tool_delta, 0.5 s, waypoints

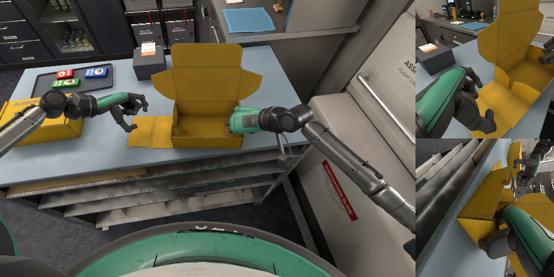R 100 523 381, 2 81 58, -100 4 -1, 4, tips 14 37 123, 23 56 124, 5 55 123, -10 43 54, -22 42 51. L -206 489 384, 57 81 -14, -38 11 -92, 32, tips 16 -14 110, 16 -78 109, 7 -44 75, -10 -40 66, -22 -39 60. Base. Head 4 56. Camera 557, 0 84 54, 100 0 0

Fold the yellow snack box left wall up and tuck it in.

R513500514500502499496t504526488i499491496m500492496r500500501l500500500 L460517504484463559494t500495497i501504498m499500500r500501500l501500500 B500500500
